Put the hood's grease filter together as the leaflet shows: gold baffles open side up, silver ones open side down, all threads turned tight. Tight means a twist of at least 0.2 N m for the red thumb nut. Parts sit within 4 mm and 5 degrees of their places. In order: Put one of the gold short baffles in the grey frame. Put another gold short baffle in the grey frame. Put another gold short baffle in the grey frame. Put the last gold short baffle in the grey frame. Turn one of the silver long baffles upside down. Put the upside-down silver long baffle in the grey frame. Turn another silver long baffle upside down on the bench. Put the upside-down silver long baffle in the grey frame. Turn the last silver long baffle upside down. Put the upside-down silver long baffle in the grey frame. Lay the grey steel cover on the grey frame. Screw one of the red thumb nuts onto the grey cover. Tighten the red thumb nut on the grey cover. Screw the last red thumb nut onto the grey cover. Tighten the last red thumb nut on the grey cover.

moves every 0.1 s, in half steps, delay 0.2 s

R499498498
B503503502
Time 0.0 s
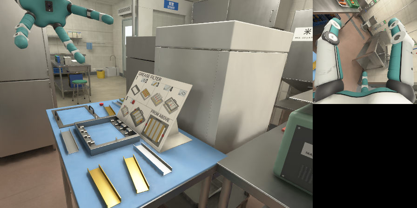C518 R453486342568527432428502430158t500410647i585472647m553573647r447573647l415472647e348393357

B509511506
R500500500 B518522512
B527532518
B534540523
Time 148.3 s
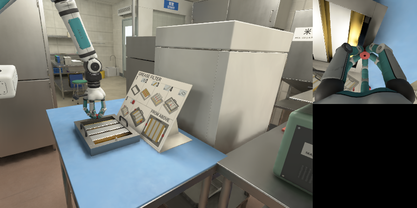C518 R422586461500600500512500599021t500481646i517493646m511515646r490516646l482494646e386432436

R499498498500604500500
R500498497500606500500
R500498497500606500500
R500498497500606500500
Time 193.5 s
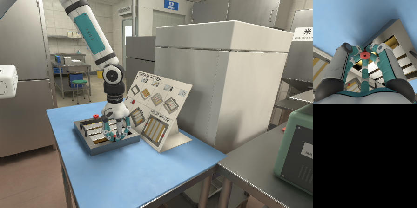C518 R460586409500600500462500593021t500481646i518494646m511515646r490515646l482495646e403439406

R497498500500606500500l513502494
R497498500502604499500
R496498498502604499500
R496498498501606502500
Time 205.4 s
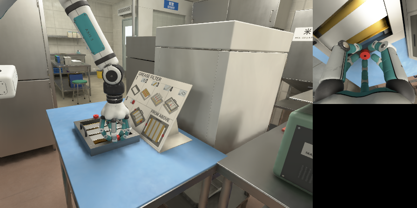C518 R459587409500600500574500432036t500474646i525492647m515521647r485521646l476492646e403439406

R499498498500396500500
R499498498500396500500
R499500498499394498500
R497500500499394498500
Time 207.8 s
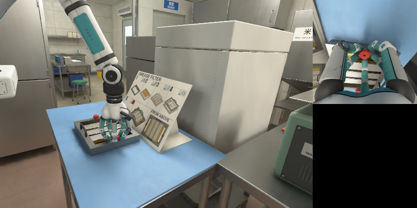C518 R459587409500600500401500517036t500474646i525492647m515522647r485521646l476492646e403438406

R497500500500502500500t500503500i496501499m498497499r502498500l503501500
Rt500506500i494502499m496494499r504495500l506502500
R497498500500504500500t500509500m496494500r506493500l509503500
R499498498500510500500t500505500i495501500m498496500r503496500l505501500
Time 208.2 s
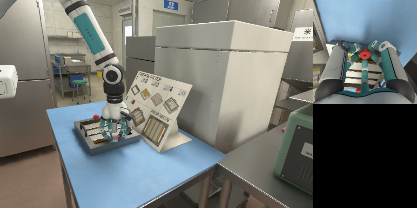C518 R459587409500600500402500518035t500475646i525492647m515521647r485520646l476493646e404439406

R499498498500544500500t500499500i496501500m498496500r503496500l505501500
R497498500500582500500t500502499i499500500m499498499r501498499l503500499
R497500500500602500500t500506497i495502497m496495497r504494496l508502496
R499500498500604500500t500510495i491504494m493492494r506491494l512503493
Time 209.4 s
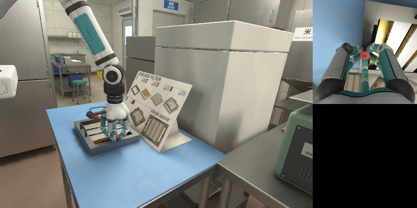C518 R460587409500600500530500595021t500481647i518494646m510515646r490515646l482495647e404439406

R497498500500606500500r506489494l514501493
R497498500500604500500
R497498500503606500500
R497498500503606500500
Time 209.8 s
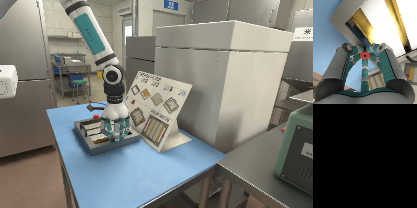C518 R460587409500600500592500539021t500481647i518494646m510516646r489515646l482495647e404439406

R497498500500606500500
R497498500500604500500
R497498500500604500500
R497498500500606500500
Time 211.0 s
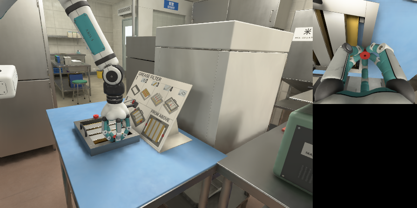C518 R459587409500600500473500404021t500481647i519494646m511516646r490515646l482495647e404439406

R497498500500604500500
R497498500500592500500
R499498498500554500500
R499498498500518500500
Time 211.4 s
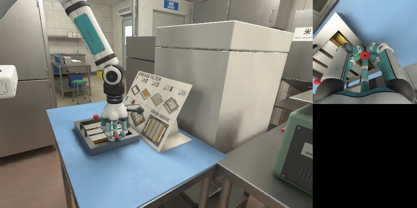C518 R459587409500600500413500450021t500481647i519494646m511515646r490515646l482495647e404439406

Rt500507497i493504496m495493496r504492496l511501495
Rm496494496r503493496l510500495
hold
Rt500506497i494504497m496494497l509500496
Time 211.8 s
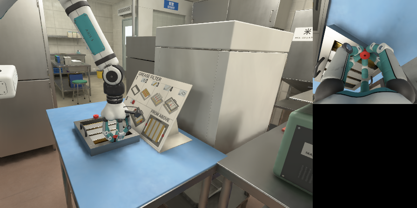C518 R459587409500600500404500473021t500481647i519494646m511515646r490515646l482495647e404439406

Rt500503499i497501499m498497499r502497499l504500499
R497498500500498500500t500499500i500499500m500500501r501500500l500501500
Ri501500500m501500500r500501500l499500500
R497500500500496500500t500499500i501500500m501500500
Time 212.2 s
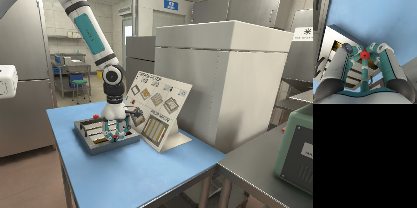C518 R459587409500600500404500472022t500480647i519494646m511516647r489515647l481494647e404439406

R499500498500466500500m501501499r499501499l499500499
R499498498500424500500t500498500i502499500m501502500r499502500l498499500
R499498498499400498500t500494499i505498499m504505499r496505500l495498499
R498498501500392497500i505498500m503504500l495498500
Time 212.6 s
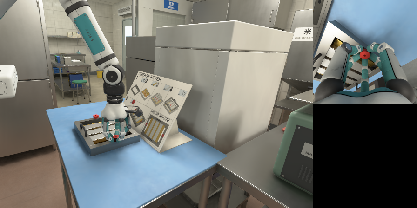C518 R459587409500600500411500455025t500478647i520493647m512517646r488516646l480494647e404439406

R498498501500392500500t500497499i503499500
R499498498500392500500
R499498498500392500500t500501500
R499498498500392500500
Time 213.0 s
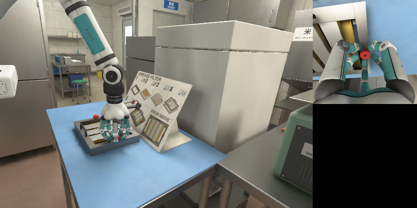C518 R459587409500600500479500402036t500473646i525492646m515521646r485521646l475492647e404439406

R497498500500392500500
R497498500500392500500
R499498498500392500500
R500498500500392500500
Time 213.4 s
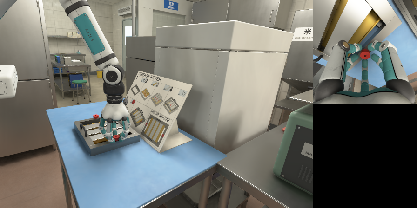C518 R459587409500600500547500412036t500474646i525492646m515521646r485521646l475492647e404439406

R499498498500392500500
R497498500500392500500
R497498500500392500500
R499500498500392500500
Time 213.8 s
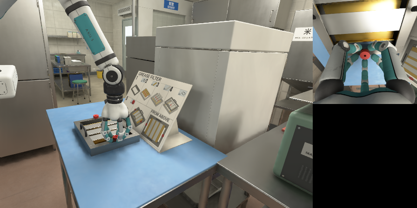C518 R459587409500600500596500473036t500474646i525492646m515521646r485521646l475492647e404439406

R499498498500392500500
R499498498502392499500
R498498501502392499500
R497498500499392498500
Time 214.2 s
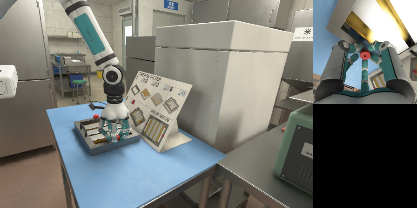C518 R459587409500600500587500550036t500474646i525492646m515521646r485521646l475492647e404439406

R497498500499392498500
R499498498499392498500
R499498498500392500500
R499498498500390500500
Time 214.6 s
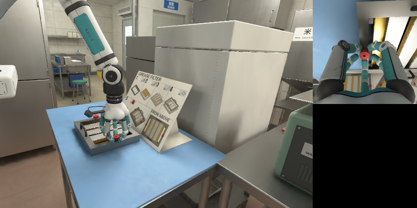C518 R459587409500600500524499597036t500474646i525492646m515521646r485521646l475492647e404439406

R499500498500392500500
R498500501499392498500
R498498501499412498500
R497498500500454500500
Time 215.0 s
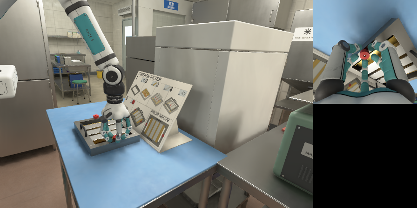C518 R459587409500600500439500579036t500474646i525492646m515521646r485521646l475492647e404439406

hold
R499498498
hold
Rt500503500i498501500m499498500r502498500l503501500
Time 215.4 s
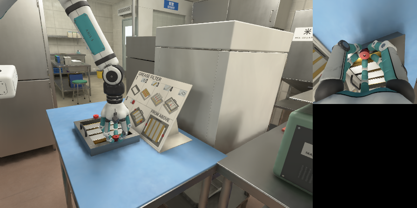C518 R459587409500600500424500565036t500474646i525492646m515521646r485521646l475492647e404439406

Rt500506500i495502500m497495500r504495500l507502500
R497498500500502500500t500509500i492503500m495493500r506492500l510503500
R497498500500504500500t500505500i496501500m497496500r503496500l505502500
R497498500500520500500t500499500i496501500m497496500r503496500l501500499
R497500500500554500500t500503499i498501499m498498499r502497499l505501498
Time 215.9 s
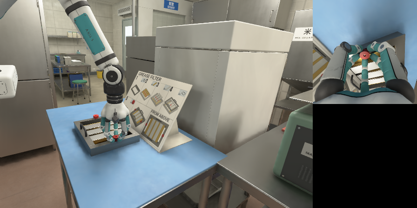C518 R459587409500600500425500566024t500480647i520494647m512516647r488516647l481494648e404439406

R497500500500582500500t500507496i493503496m495494496r505493495l511503495
R499500498500596500500t500511495i489505493m493491493r507489492l516504492
R499500498500598500500t500512495i487505493m492489493r508488492l516504492
R497498500500598500500t500511495i488505494l516503492
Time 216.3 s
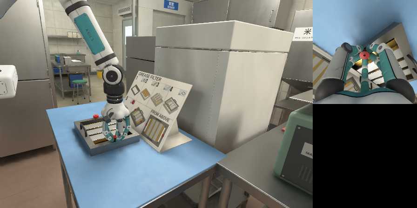C518 R459587409500600500452500588022t500480647i519493646m511515647r489515647l481494647e404439406

R497498500500600500500t500510495r507488493
R497498500500600500500
R497498500500598500500r507487493
R497498500502598499500
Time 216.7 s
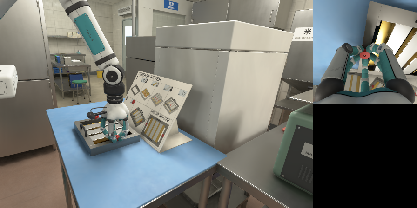C518 R460587409500600500532500595021t500481647i518494646m511515646r490515646l482495647e404439406

R497498500503600500500
R497498500501600502500
R497498500500590500500
R497498500500572500500
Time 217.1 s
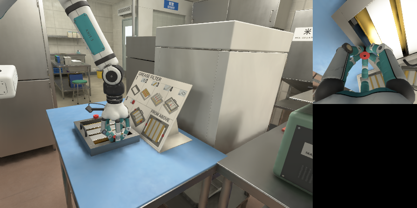C518 R460587409500600501587499549021t500481647i518494646m511515646r489515647l482495647e404439406

R497498500500558500500
R497498500500554500500m492489493r507487492l516501492
R497498500500552500500
R497498500500552500500
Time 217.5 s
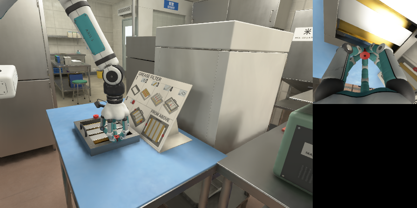C518 R460587409500600500600500504021t500481647i518494646m511515646r490515647l482495647e404439406

R497498500502546499500
R497498500502532499500
R497498500500522500500
R497498500501518502500
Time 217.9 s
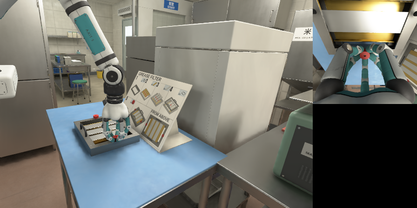C518 R460587409500600500594500467021t500481647i518494646m511515646r490515647l482494647e404439406

R497498500501518502500
R497498500500518500500i489506493r506486492
R497498500499516498500
R497498500500518500500
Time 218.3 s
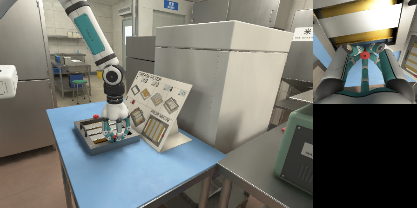C518 R460587409500600501588500453021t500481647i518494646m511515646r490515647l482494647e404439406

R497498500500518500500
R497498500500518500500
R497498500502518499500
R497498500502518499500
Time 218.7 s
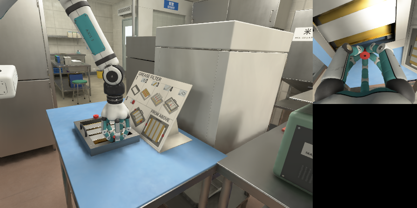C518 R460587409500600500582500442021t500481647i518494646m511515646r490515647l482494647e404439406

R497498500500524500500
R497498500500538500500
R497498500500550500500r504486492
R497498500500554500500
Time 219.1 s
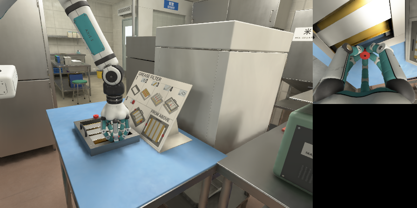C518 R460587409500600500572500431021t500481647i518494646m511515646r490515646l482494647e404439406

R497498500500546500500
R497498500500532500500
R498498501500522500500i488508493m489491492r502485493l515500492
R498498501500520500500
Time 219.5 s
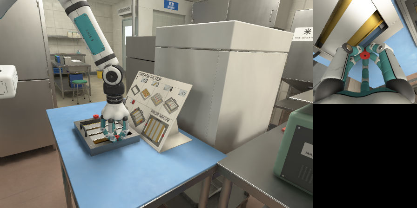C518 R459587409500600500541500409021t500481647i518493646m513514646r491516646l482495647e404439406

R497498500500498500500
hold
Ri489509493m488492493r501484493l515499493
hold
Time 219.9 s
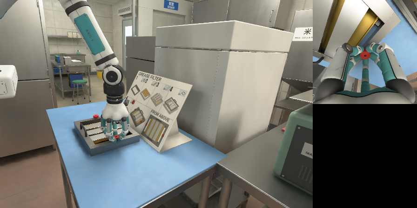C518 R459587409500600500537500407021t500481647i519493646m512514646r491516646l483495647e404439406

hold
R497498500500522500500
R497496500500542500500
R497496500500552500500
R497496500500552500500
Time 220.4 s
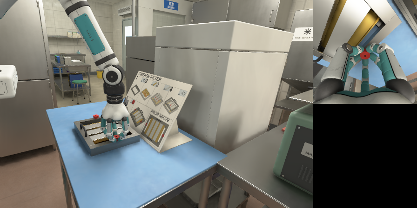C518 R459587409500600500528500404021t500481647i519494646m512514646r491516646l483495647e404439406

R497496500500552500500
R500496500500554500500m487493493r501483492l515498492
R500498500499554498500i488509493m484493492r504487493l514498493
R499498498499554498500m483495492r505487493l515496493
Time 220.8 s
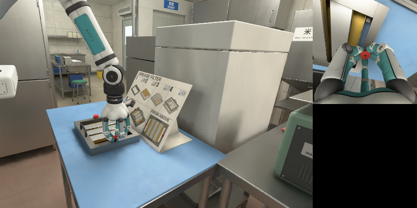C518 R459587409500600500496500400021t500481647i519494646m514513646r488513646l484495646e404439406

R499496498502552499500m482496493l516494493
R499498498502550499500
R499498498500540500500t501510495i490512494
R500498500500528500500t501510495i491514493r502485493
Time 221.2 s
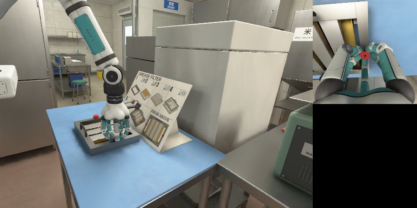C518 R459587409500600500459500409021t500481647i517492646m515512646r489514646l482497647e404439406

R499498498500520500500t501510495i491515493m487492492l514499493
R499498498500518500500
R499498498500520500500t501509495r505486492l513501493
R497498497500520500500
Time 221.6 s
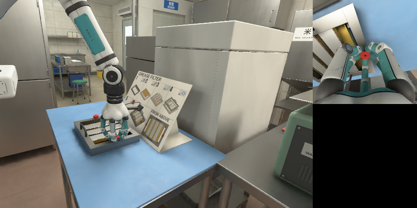C518 R459587409500600500441500420021t500482646i517491646m511516647r488514647l484492647e404439406

R497498497500520500500
R497498497500520500500t501508496r507487493l512503494
R496498498500518500500t501508496m485491492r507487492l511505494
R497498500500518500500t501508496i491509494l511506494
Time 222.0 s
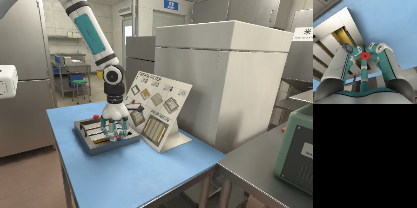C518 R460587409500600500431500428022t500482646i517494646m512516646r487514647l485490646e404439406

R497498500500520500500
R496498498500518500500
R496498498499512498500
hold
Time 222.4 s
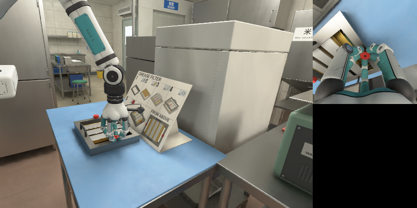C518 R460587409500600500422500437022t500483646i518495646m513515647r488516647l484493647e404439406

hold
R496498498500520500500t501507496i491509494m484492491r506485492l513505493
R496498498500538500500
R496498498500546500500t501507496m485490490l512505493
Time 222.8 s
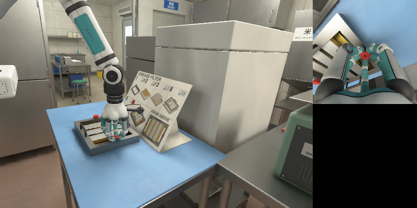C518 R460587409500600500419500441022t500483646i518495646m513515647r489516647l483493647e404439406

R496498498500544500500t501508496i492512493m487490491r504483491
R496498498500528500500
Rt501509496i491509494m486492492l514501493
hold
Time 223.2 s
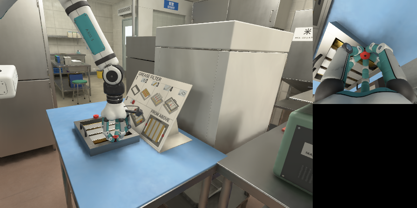C518 R459587408500600500406500466022t500482646i518495646m512515646r491517647l482496647e404439406

R497498500500502500500
Rt501507496i493505496m489494494r502487494l511500495
R497498500500500500500t500502499i498502499m496498499r501495499l504500499
Rt500499500i501500500m500501500r499500500l499500500
R497498500500498500500m500501500r499500500
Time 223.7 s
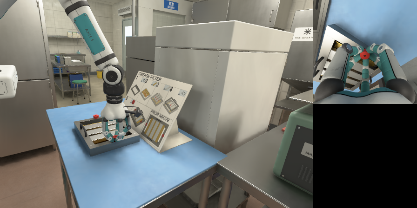C518 R459587408500600500405500470022t500481647i518495646m512514646r491517647l481496647e404439406

R497500500500492500500r499500499
R499500498500456500500t500499499i501500499m500501499r499501499l499500499
R499498498500418500500t500497500i503500500m501503500r498503500l497499500
R497498500500400500500t500494500i506498500m503505500r496504500l493497500
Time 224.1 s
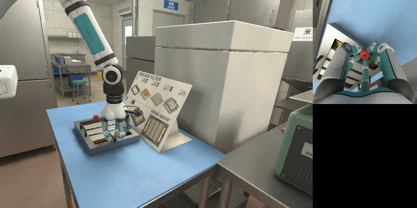C518 R459587408500600500407500464025t500479647i520495646m513516646r490518647l480496647e404439406

R498498501500396500500t500496500i505497500
R500498500500396500500i503498501r497501500l497498500
R499498498500396500500i500499501r498500500
R499498498500418500500i500499501l501499500
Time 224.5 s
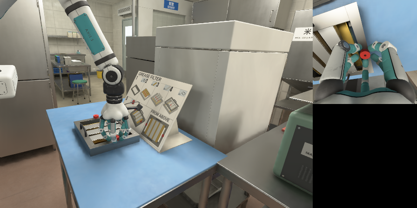C518 R459587409500600500455500411035t500474647i525493646m515520646r487521646l474493647e404439406

R499498498502460499500
R499498498502490499500
hold
hold
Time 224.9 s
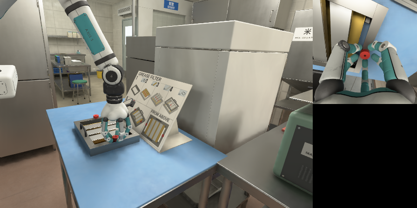C518 R459587408500600500500500400036t500474646i525492647m516521646r485521646l475492647e404439406

Rt500503500i497501500m498498500r501497500l504501499
R498498501500502500500t500507500i493502500m496496500r504494500l506502499
R498498501500504500500t500510500i490503500m494493501r506492500l505502500
R499498498500506500500t500505500i495502500m497497500r503496500l504501500
R499498498500520500500t500501500i499500500m497496500r500500499l504501500
R499500498500536500500t500499499i500500499m500500499r500500499l505501500
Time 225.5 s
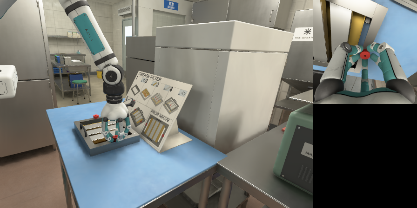C518 R459587409500600500499500400025t500480647i520494647m513517647r488517647l479493646e404439406

R499500498500546500500t500505498i493503497m496495497r504494497l504501498
R497498500500550500500t500510496i488505494m492492494r507489495l509502495
R497498500500552500500r507490495
R497498500500552500500t500509496m490492495r506490495l510500495
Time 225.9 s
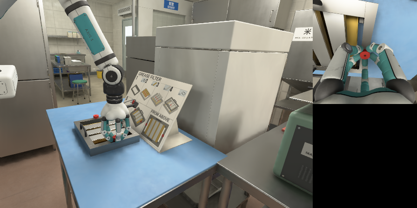C518 R459587408500600500476500403024t500480647i519493647m513516647r488516647l481495647e404439406

R499498498500552500500t500509495i488508493m488492494r505488494l512498494
R499498498500552500500t500510495i487510492m487491493r504486493l513497494
R499498498500552500500t500511494i488512492m486492492r503484492l513498493
R496498498500548500500i489514492m485493492r501482492l513497493
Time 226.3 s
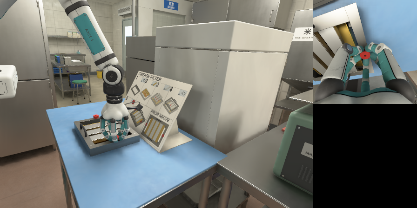C518 R459587409500600500442500419022t500482647i516490647m514513647r493517646l482497646e404439406

R497498500500530500500i490515493m484495493r500481492l515495493
R496498501500512500500i491514493m484496494r499480492l516493493
hold
Ri491514493m483497494r498480492l516492493
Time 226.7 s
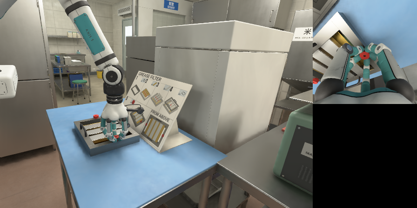C518 R460587408500600500420500440021t500482647i515491646m514511646r494518646l481498646e404439406

Rt500508496i492506495m490495495r503487494l511499495
R497496500t500503499i497503499m496499499r500495499l504498499
Rt500499500i500499500m500501500r500501500l500501500
R497496500m500501500l499500500
R497494500i501501499m500501499r499500499
R497494500t500500499i501501499m500501499r498500499l499499499
R497494500t500497499i503501499m501503499r497502499l497498499
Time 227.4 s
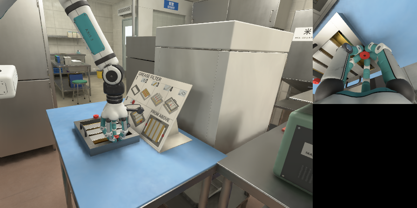C518 R459587408500600500419500441024t500480647i517490647m516512647r494520647l480498646e403439406

Rt500493499i507500499m502508500r494504500l494496500
Rt500492500i510500500m502509501r493504501l493495501
Rt500495500i507500500m500507501r494502501l496496501
Rr496501501
